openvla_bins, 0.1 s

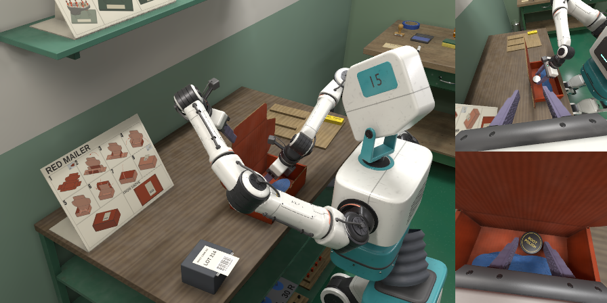R 129 119 1793, -45 56 70, 54 -46 71, 66. L -15 -51 1505, 34 34 88, 85 29 -44, 62. Base. Camera 1106, 0 -84 -55

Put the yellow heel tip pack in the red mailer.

128 124 126 128 128 128 132 130 128 131 128 128 128 123 128 128 128
